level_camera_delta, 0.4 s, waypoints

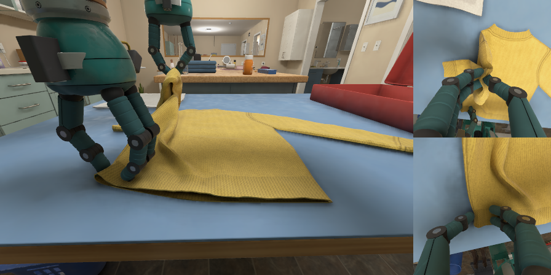R -113 114 177, 3 100 0, 98 -3 -18, 27, tips 0 -23 145, 12 20 146, -12 22 146. L -74 13 392, -1 100 -1, 99 1 11, 0, tips 0 9 145, 12 -5 147, -12 -5 147. Base. Head 0 24. Camera 131, 0 41 91, 100 0 0

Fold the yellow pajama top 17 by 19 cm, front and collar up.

R505501499500500500489t500506500i500494500m500495500 L500500500t500478488i500518490m500516491 B500500500 E500499
